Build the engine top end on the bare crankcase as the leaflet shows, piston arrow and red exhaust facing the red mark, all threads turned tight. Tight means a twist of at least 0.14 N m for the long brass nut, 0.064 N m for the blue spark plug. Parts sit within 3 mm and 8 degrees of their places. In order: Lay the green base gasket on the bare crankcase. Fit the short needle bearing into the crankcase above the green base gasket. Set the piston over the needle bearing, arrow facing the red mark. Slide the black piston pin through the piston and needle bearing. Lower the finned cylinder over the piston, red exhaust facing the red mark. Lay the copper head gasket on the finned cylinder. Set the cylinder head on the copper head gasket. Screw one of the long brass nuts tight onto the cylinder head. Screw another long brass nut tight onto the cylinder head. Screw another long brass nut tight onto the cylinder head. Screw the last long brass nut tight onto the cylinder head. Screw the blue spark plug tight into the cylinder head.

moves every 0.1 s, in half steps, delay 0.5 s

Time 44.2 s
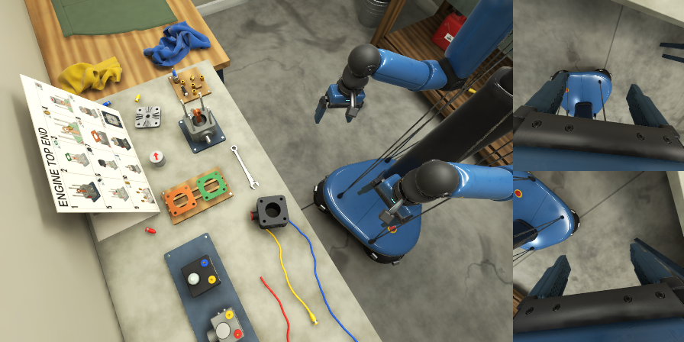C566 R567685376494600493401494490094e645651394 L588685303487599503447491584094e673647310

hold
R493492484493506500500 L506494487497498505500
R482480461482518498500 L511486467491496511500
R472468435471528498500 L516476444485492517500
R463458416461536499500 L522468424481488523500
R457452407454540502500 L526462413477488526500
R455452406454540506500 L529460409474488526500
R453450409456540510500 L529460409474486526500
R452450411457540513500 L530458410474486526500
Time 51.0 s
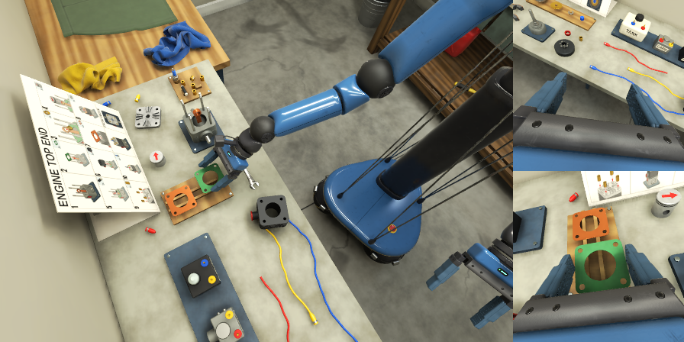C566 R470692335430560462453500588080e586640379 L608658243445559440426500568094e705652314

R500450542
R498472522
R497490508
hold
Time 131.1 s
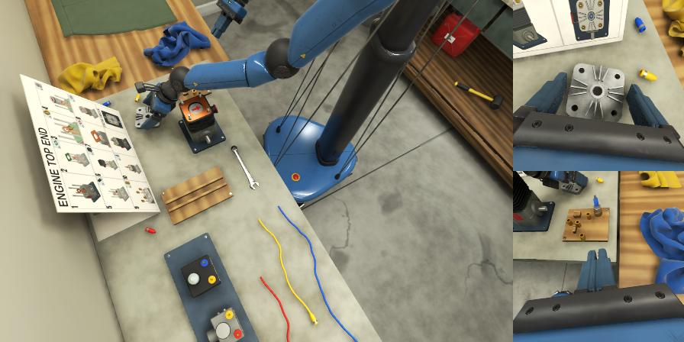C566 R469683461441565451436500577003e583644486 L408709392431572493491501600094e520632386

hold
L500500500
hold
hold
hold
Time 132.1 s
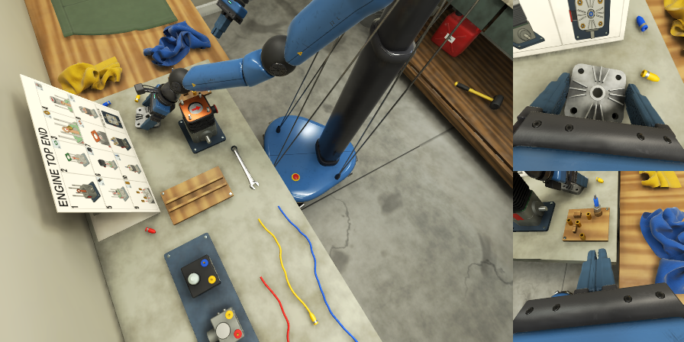C566 R469683461441564451436500577003e583644486 L408709392431572493491501600086e520631386

L566414523502478501500
L576424507499478502500
L582430493499478502500
L589436485500478500500
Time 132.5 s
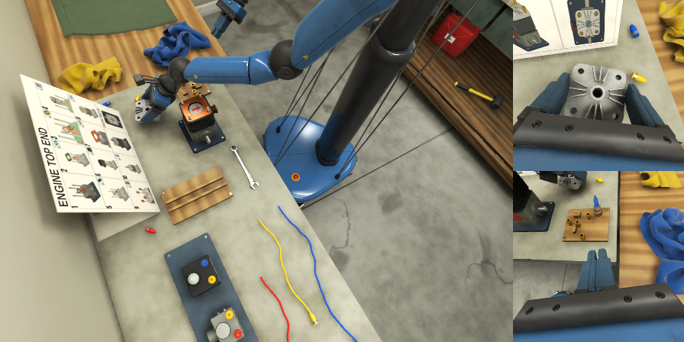C566 R468683461441565451436500577003e583644486 L412698396432572488483500599086e530637388

L590440481500478500500
L576452484498482499500
L557464488498486499500
L529480492
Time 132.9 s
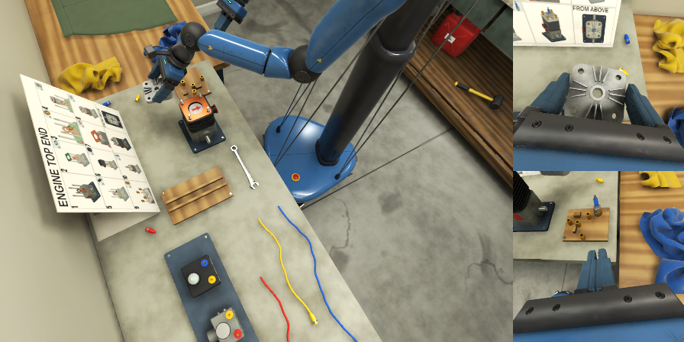C566 R469683462441564451436500577003e583644486 L427680400434572477467500595086e544643388

L507494497500496500500
hold
hold
L511500483
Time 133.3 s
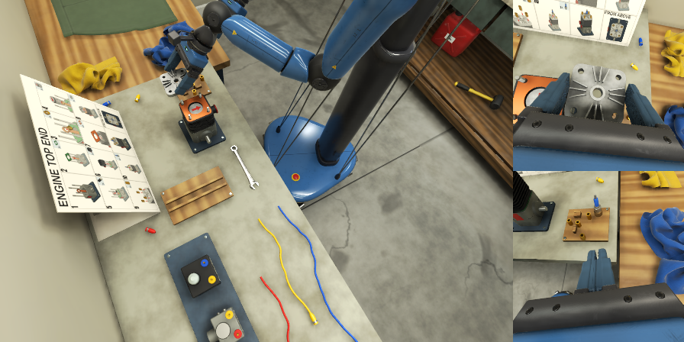C566 R469683461441564451436500577003e583644486 L446667396439572468453500588086e554645386

L522502464499502502500
L532504445
L538504432
L534504439498500499500
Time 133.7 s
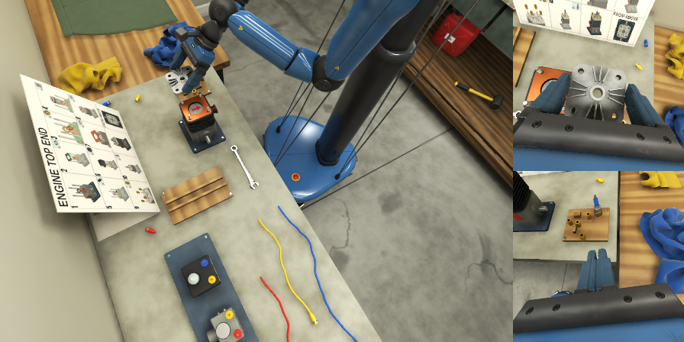C566 R469683461441565451436500577003e583644486 L447667396440572467452500588086e554645386

L523504456
L512506477
L504510493500500500500
L499508502
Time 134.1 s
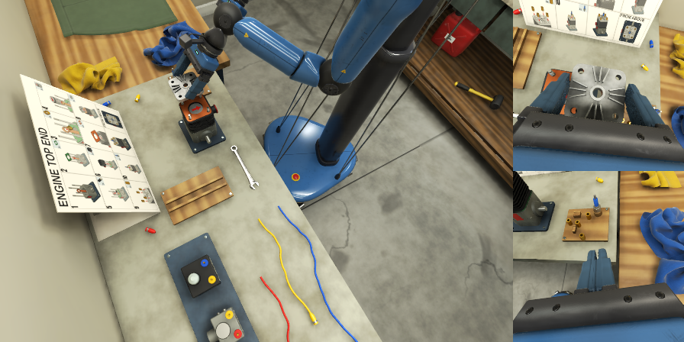C566 R469683461441564451436500577003e583644486 L453668385439572467453500588086e563647382

L501506503
L502506501
L503506499
L502504501
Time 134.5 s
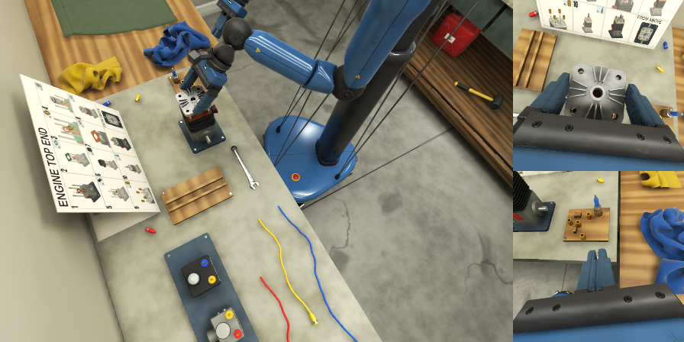C566 R469683461441565451436500577003e583644486 L457669378439572467453501588086e568647380

hold
hold
hold
L500506500
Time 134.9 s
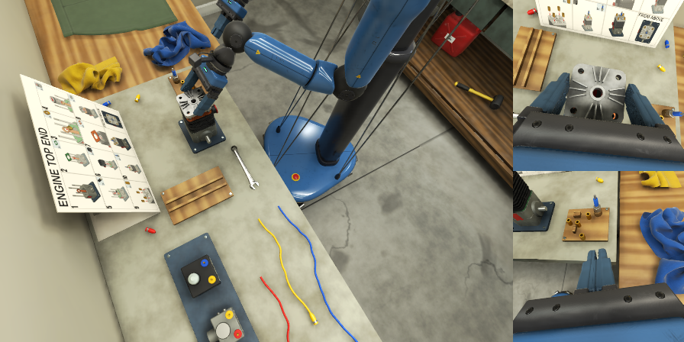C566 R469683461441565451436500577003e583644486 L457671379439572467453501588086e568647380

L500514500
L500516500
L500512500
hold
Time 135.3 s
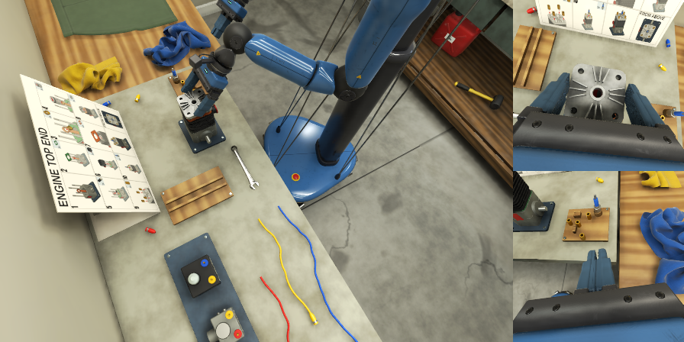C566 R469683461441565451436500577003e583644486 L457672379439572467453501588086e568647380

hold
hold
L500500500500500500510
hold
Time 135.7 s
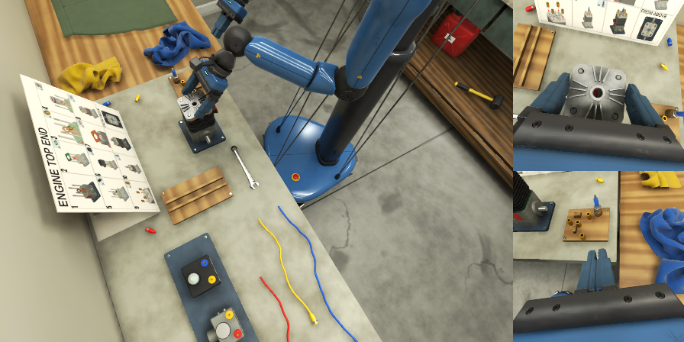C566 R469683461441565451436500577003e583644486 L457675379439572467453501588086e569647380

hold
hold
hold
hold
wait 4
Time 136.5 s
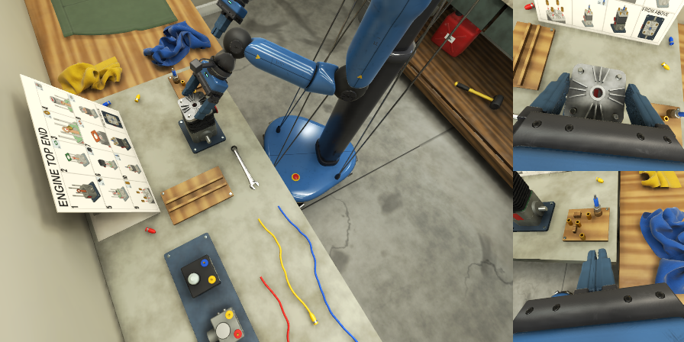C566 R469683461441565451436500577003e583644486 L457675379439572467453501588086e569647380

R497508486507478493517 L510480506
R495516471516454486500 L521462504
R492518467520446484500 L528466470500496500500
R491518469521444485500 L530476434499490502500
R491516469522444488500 L531484413498486503500
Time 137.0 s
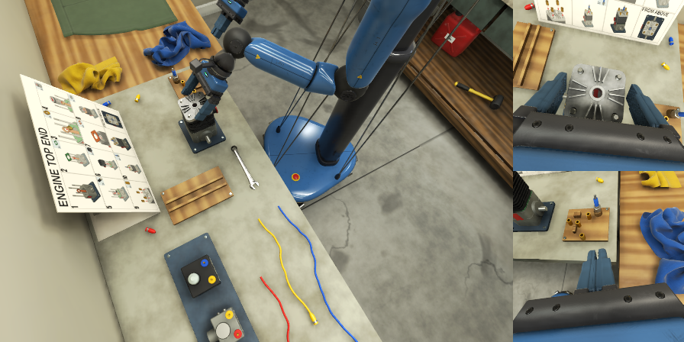C566 R469683461441565451436500577003e583644486 L456675379439572467453501588094e569647380

R493518470525442490500 L530490403497484505500
R492518471526440493500 L531498401497484505500
R491518473527440495500 L531506401498484503500
R488518474529440499500 L530514403498484503500
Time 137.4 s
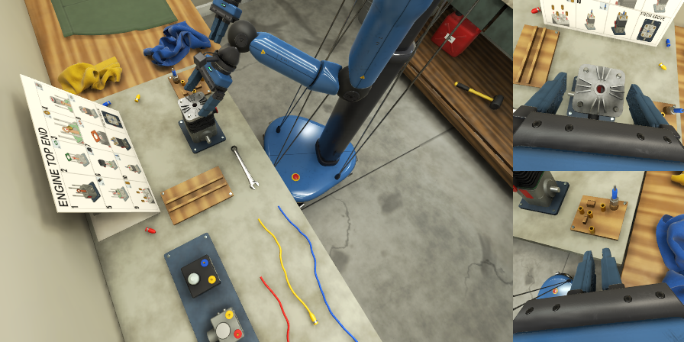C566 R467686456465575444415499552020e565647487 L461669375440572465451501587094e574647379

R485518472528438504500 L529522405495484504500
R482518472529434506500 L530532408495484504500
R482520472529432511500 L529538409496484502500
R479520470528432515500 L527542411496484502500
